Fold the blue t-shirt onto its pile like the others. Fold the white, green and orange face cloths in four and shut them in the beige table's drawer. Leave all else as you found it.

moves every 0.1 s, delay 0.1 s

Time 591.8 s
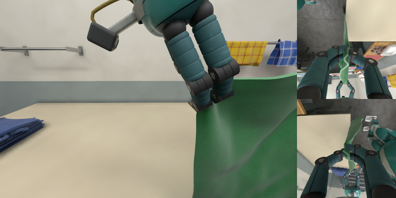C517 R576496290469594512500512401000t500494643i512506644m488506645e635442221 L520508287547587510497490599000t500505643i512494645m488494645e455400249 E500517

R513519490499500499500 L512501495500500509500
R511517491 L510501495500501508500
R508514493 L508501496500501507500e520502489
R505510496499500499500 L506501498500500505500
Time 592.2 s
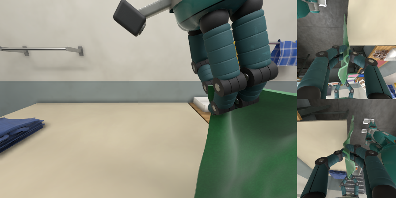C517 R581504286470595510500511401000t500494643i512506644m488506645e636444216 L524509285534593510499490599000t500505643i512494645m488494645e471399240 E500517

R504507497 L504501499500500503500
R502503498
R501501499
hold
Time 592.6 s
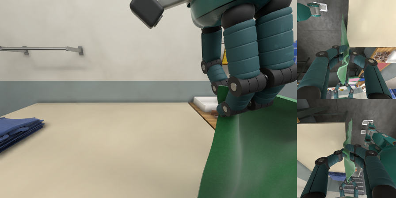C517 R583507284471595509500510400000t500494643i512506644m488506645e637445214 L526509284529595510500490599000t500505643i512494645m488494645e476400237 E500517

hold
hold
hold
hold
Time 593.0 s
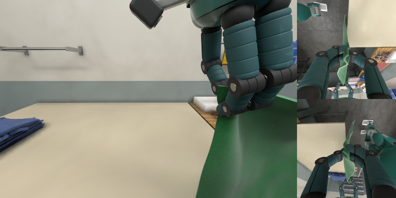C517 R583507284471595509500510400000t500494643i512506644m488506645e637445214 L526509284530595510500490599000t500505643i512494645m488494645e476400237 E500517

E496502
E476512
E446528
E415544
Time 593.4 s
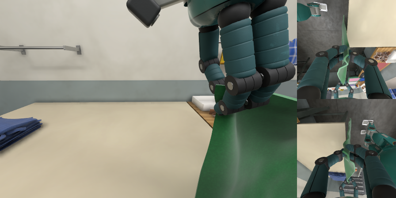C518 R582507286470595509503510401000t500494643i512506644m488506645e637444218 L524509284529595511497490599000t500505643i512494645m488494645e475399237 E498518

E398553
E400552
E422540
hold
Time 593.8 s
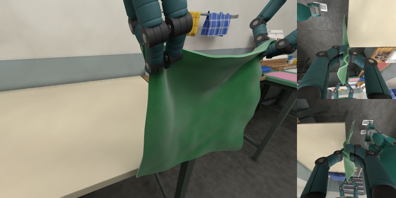C530 R552502314469595497541510409000t500494643i512506644m488506645e630440272 L500504290523595521459490591000t500505643i512494645m488494645e473394227 E476530

hold
hold
hold
hold
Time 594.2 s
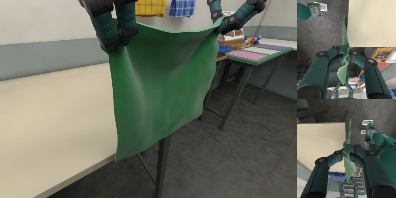C534 R538500321470595492555510417000t500494643i512506644m488506645e621438292 L490502290519595524446490583000t500505643i512494645m488494645e473393224 E467534

hold
hold
hold
hold
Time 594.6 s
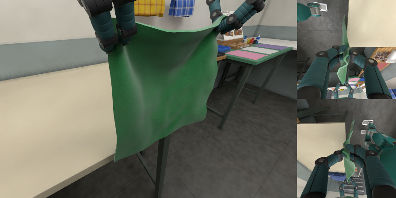C534 R538500321470595492555510417000t500494643i512506644m488506645e621438292 L490502290519595524445490583000t500505643i512494645m488494645e473393224 E467534

hold
hold
hold
hold
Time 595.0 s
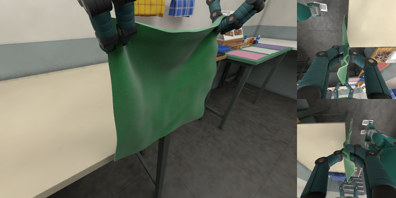C534 R538500321470595492555510417000t500494643i512506644m488506645e621438292 L490502290519595524445490583000t500505643i512494645m488494645e473393224 E467534

hold
hold
hold
hold
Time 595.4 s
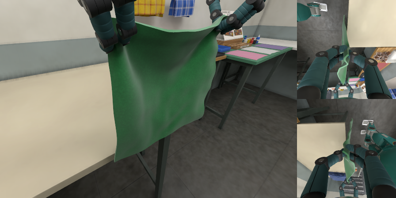C534 R538500321470595492555510417000t500494643i512506644m488506645e621438292 L490502290519595524445490583000t500505643i512494645m488494645e473393224 E467534

hold
hold
hold
hold
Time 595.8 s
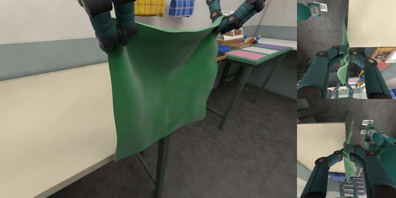C534 R538500321470595492555510417000t500494643i512506644m488506645e621438292 L490502290519595524445490583000t500505643i512494645m488494645e473393224 E467534

hold
hold
hold
hold
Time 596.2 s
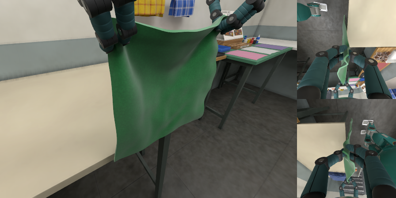C534 R538500321470595492555510417000t500494643i512506644m488506645e621438292 L490502290519595524445490583000t500505643i512494645m488494645e473393224 E467534

hold
R500504501499500500500 L500504500499500499500
R501510501498500499500 L500510500498500498500e490506509
R501515503496500498500 L499515502496500498500e483510515
R500518505495501497500 L498518504495500497500e481513518
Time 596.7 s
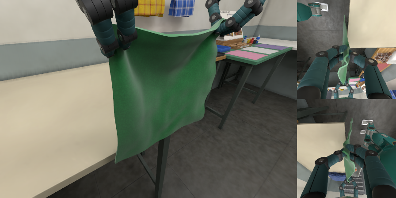C534 R538502322471595490555508417000t500494643i512506644m488506645e621438293 L490504290521595523445492583000t500505643i512494645m488494645e471394226 E467534

R499518507496501497500 L498517506496500497500e483514518
R498520509497500497500e487501512 L496520507496500498500
R495513513e487499511 L493513512
R493507516500500500500e487498511 L491507515
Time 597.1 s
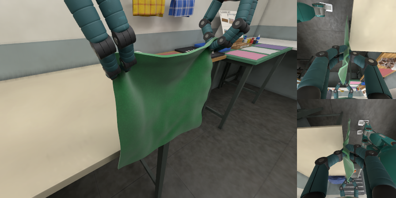C534 R538511324475595484554500416000t500494643i512506644m488506645e616439298 L489513292524596516445500584000t500505643i512494645m488494645e464401234 E467534

R492509516 L490509515500500499500
R491506518 L490506517
R490506517 L490506517
R490507516499500499500 L490507517499500500500
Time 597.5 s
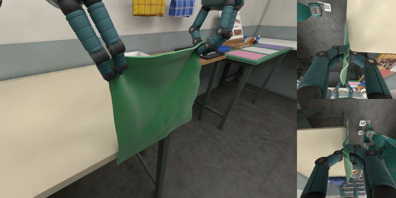C534 R534514332475595484555500416000t500494643i512506644m488506645e610439303 L485516299525595516445500584000t500505643i512494645m488494645e461406238 E467534

R489508516 L490508516498500499500
R489508516498500499500 L490508516498500498500e484518512
R489508516497500498500 L489508517498500498500e480519511
R489508516498500498500 L489507517498500498500e482520511
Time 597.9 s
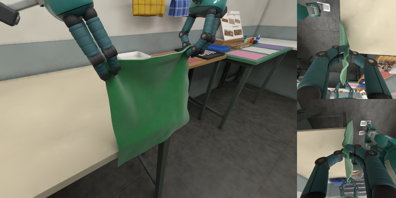C534 R530517339476595482555497416000t500494643i512506644m488506645e602440309 L480519306526595514445503584000t500505643i512494644m488494645e457413243 E467534

R489507516498500499500 L490507516497500498500e484521510
R490507516498500499500 L490507516e484522509
R489508516498500498500 L490508516498500499500e485524509
R489509516498500498500 L490508516498500498500e487525509
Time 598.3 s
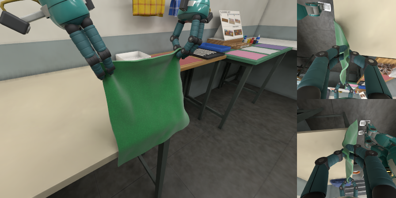C534 R525521346479595478555493417000t500494643i512506644m488506645e593443315 L476523313529595510446507584000t500505643i512494644m488494645e449422248 E467534

R489509516 L490509516e489525509
R489508516 L490508517e490524507
R490508516 L490508516e492524507
R490508516 L490508516e493525507
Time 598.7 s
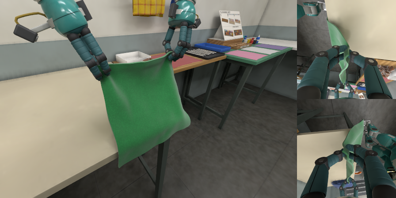C534 R520525353480595476555490417000t500494643i512506644m488506645e584447319 L471526321530595508446510583000t500505643i512495644m488494645e444433251 E467534

R490508516 L490508516e494526507
R489508516 L490508516500500500500e497527506
R489508515 L490508516
R490509515 L490508516
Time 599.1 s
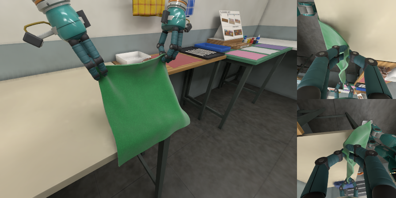C534 R516528361480595476554490417000t500494643i512506644m488506645e575451322 L466530328530595508446510583000t500505643i512495644m488494645e442445254 E467534

R492508513 L491507514
R493506510 L494506511
R495503507 L496504508
R497502505 L497503505
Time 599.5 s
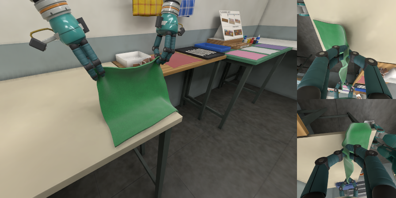C534 R512531366480595476554490417000t500494643i512506644m488506645e567456323 L463533334530595508446510583000t500505643i512495644m488494645e445457257 E467534

R499501503
R499501501
hold
hold
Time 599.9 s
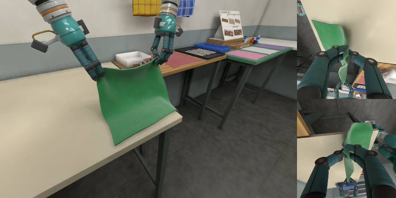C534 R511532368480595476554490417000t500494643i512506644m488506645e565457323 L462534335530595508446510583000t500505643i512495644m488494645e447460257 E467534

hold
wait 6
Le495505499
hold
Le494506499
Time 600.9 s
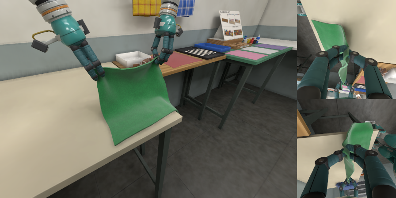C534 R511532368480595476554491417000t500494643i512506644m488506645e565457323 L462534335530595508445510583000t500505643i512495644m488494645e446461257 E467534

Le494507499
hold
Le496507499
L501500500
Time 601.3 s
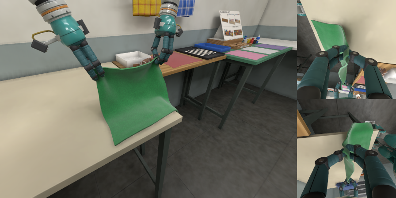C534 R511532368480595476554490417000t500494643i512506644m488506645e565457323 L462534335530595508445510583000t500505643i512495644m488494645e444463257 E467534

Le496509499
Lm500519490
R500502500501500501500 L499502500501500501500e491506497
R501505500503500503500 L500504499504500503500e481503494
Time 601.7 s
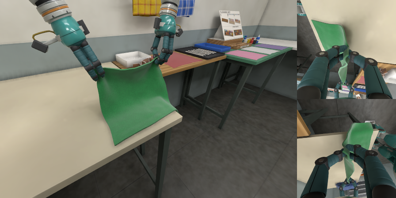C534 R511532368480595476555491417000t500494643i512506644m488506645e565457323 L462534335530595508445510583000t500505643i512495644m488494645e443467256 E467534

R501510500506499504500 L501510498507499504500
R501513500509498506500 L502513496509498506500
R502514497510498507500 L503514493510498507500
R504510495511499508500 L505510491510499507500
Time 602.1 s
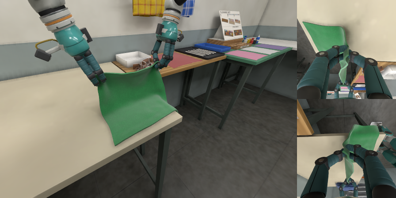C534 R512537368474595486556503418000t500494643i512506644m488506645e571457323 L462539334522596520444496582000t500505643i512494644m488494645e432467253 E467534

R506507491511499508500 L507507488510499507500
R508507488510499507500 L509507485510499507500
R508507487509499506500 L509508483509499506500
R508507486509499506500 L509508483508499506500
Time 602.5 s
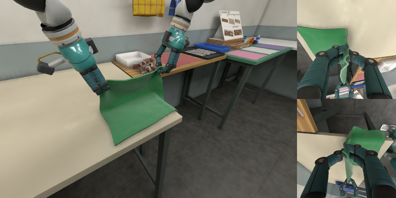C534 R514540364463593501556523421000t500494643i512506644m488506645e585455320 L465542329511593535444477580000t500505643i512494644m488494645e424461249 E467534

R509508486509499507500m500482491 L509509484508499506500
R509509487509499507500 L509509485509498506500
R508510488509499507500e516496493 L509510485509498507500
R507511489508499507500 L509511485508499507500
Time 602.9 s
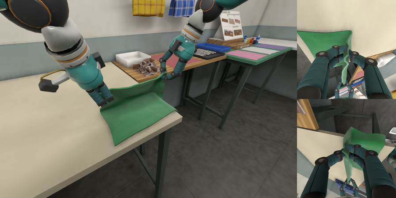C534 R517544358454588513554539426000t500494643i512506644m488506645e595453316 L469546322502588548446461574000t500505643i512494644m488494645e424455248 E467534

R507511489508499506500 L508512486508499506500
R508510489509499506500 L508510487508499506500
R508510489508499506500 L508511487508499506500
R506510489507499506500 L507510489507499506500e509510504
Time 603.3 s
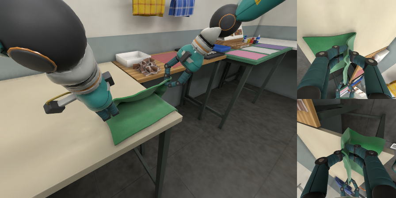C534 R520548353446581523551553432000t500494643i512505644m488506645e601452313 L473550317493581558449447568000t500505643i512494645m488494645e425459250 E467534

R505510490506499505500 L507509490507499505500e513506506
R507510490506499505500 L508509489506499505500e512508505
R509510489506500505500 L509511486505499505500e510513504
R509508488507500505500 L508510486506499505500e510514504
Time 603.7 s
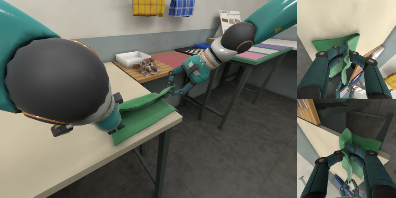C534 R523553348439574529547563438000t500494643i512505644m488506645e609460309 L476554312486574566453437562000t500505643i512494645m488494645e429463251 E467534

R509509488506500504500 L508510486506499504500
R507508490505500504500 L507508488505500504500
R505506492505500504500 L505506491504500504500
R505505494504500503500 L504505493503500503500
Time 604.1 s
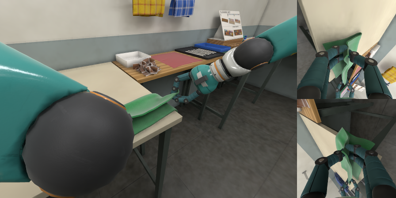C534 R526556343435568534544571444000t500494643i512505644m488506645e618470302 L479558306482567572456429556000t500505643i512494645m488494645e433469253 E467534

R504503495 L503503495502500502500
R502501498501500501500
hold
hold
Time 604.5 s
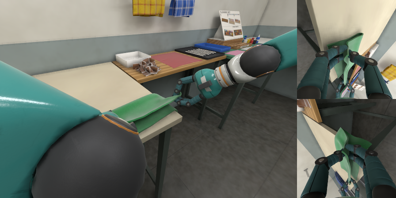C534 R527557342433565536542573446000t500494643i512505644m488506645e622475298 L480559305480565573458427554000t500505643i512494645m488494645e435472253 E467534

hold
R501501497499500499500t500520488i500485493m500484492 L502501498499500499500t500479487m500518491
R503502495499500498500t500517491i500488495m500486494 L503502496t500485491i500511494m500513494
R502500497t500512494i500492497m500491496e501499499 L502500497499500499500t500498499i500501499m500502499
R500499500499500499500t500500499i500502500m500501499 L500499499499500499500t500509503i500493502m500493502
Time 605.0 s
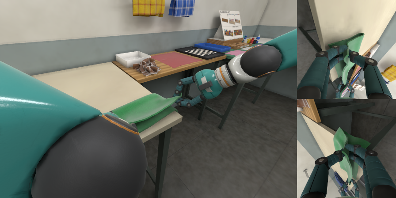C534 R528557341434566536543572445000t500494643i512505644m488506645e622475298 L481559304481566572457428554000t500505643i512494645m488494645e435472253 E467534

R499498502t500491502i500509502m500508501e499499501 L499498501t500512503i500490502m500491502
R499497502t500491502m500508502 L499498502t500512503i500491502m500492502
R499498501499500500500t500487503i500512502m500512502 L499497502t500509501i500492501m500492501
R499498502t500493501i500506501m500506501e499499501 L499497501499500500500t500504500i500496500m500496500
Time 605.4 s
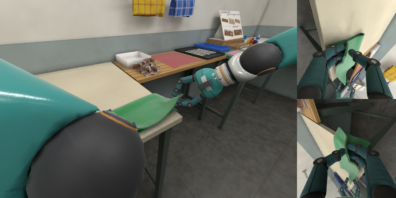C534 R528557341435567535543571445007t500488644i512512646m488511646e622474298 L481559304481567572457429555012t500515646i512486646m488486647e435472253 E467534

R499497502t500493500i500506500m500507500 L499497501499500499500t500504500i500495500m500495500
R500497500499500499500t500497500m500503500 L500497501i500497500
R502498498t500496500i500504500m500504500e501495500 L501498498499500499500t500504500i500496500m500496500
R503498496498500498500e502496499 L502498495498500498500i500497500
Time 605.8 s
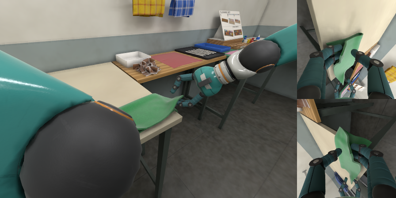C534 R527556342435568534544570444023t500479646i512519646m488520647e622473298 L480557304482568571456430556023t500520646i512481647m488481647e434471253 E467534

R506499492497500498500m500502500e503494497 L504499491497500498500e500495501
R508498490497499498500i500502500m500502500e504492496 L506498489497500498500t500502500i500498500m500498500
R509498489498499498500t500499500e504490496 L507498488498500498500
R509500489498500498500 L507500487497500498500
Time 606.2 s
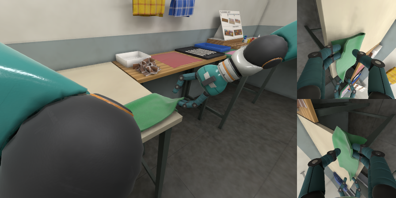C534 R530555339437571532546567442028t500477646i512522647m488522647e623470297 L482556301484571569454433558028t500523646i512478647m488478647e434468253 E467534

R509498489497500498500 L506499486497500498500
R509497490496500498500 L505497487497500498500
R509496490496500497500 L505497487496500497500
R509496490496500497500 L505496488496500497500
